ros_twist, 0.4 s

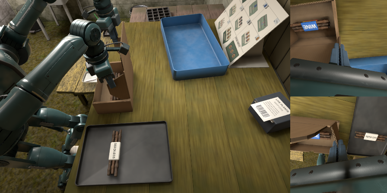R 509 -145 1054, 10 2 -99, 17 -99 0, 2. L 544 111 1053, 10 -4 -99, 47 89 1, 2. Base. Camera 583 -596 1515, 5 62 -78, 98 -18 -8

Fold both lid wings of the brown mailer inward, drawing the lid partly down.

right_twist: {linear: {x: -0.023, y: 0.034, z: -0.012}, angular: {x: 0.00, y: -0.18, z: -0.64}}
right_gripper: {position: 0.005}
left_twist: {linear: {x: -0.033, y: -0.032, z: -0.010}, angular: {x: -0.06, y: -0.20, z: 0.65}}
left_gripper: {position: 0.005}
cmd_vel: {linear: {x: 0.000, y: 0.000}, angular: {z: 0.000}}
